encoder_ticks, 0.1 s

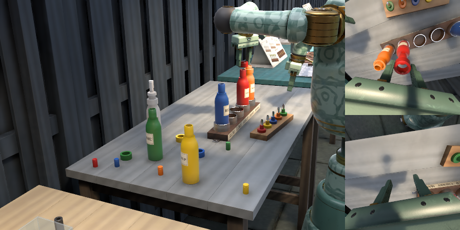R joints 96 50 -120 119 -130 67 -149, 409 -211 99, 16 9 -98, -43 90 1, 57. L joints 97 16 -92 88 119 -102 92, 496 30 244, 12 -4 -99, 19 98 -1, 41. Torso joints 418. Base. Camera -559 1363 593, 71 -62 -32, -67 -74 -5
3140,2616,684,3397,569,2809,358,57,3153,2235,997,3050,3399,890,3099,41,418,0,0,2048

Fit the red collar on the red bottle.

3139,2616,685,3397,569,2809,358,57,3150,2233,996,3048,3395,892,3098,31,418,0,0,2048
